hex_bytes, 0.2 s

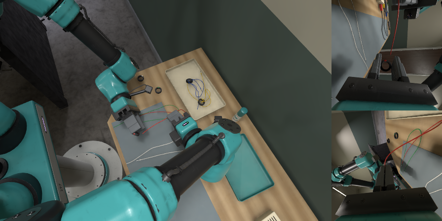R 21 542 197, -48 43 77, 27 90 -34, 1. L -100 576 170, 52 14 -84, -21 -94 -28, 27. Camera 686, -1 93 37, 100 1 0

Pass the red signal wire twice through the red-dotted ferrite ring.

7ED7F882B800800800FFF800800800800800800FF4
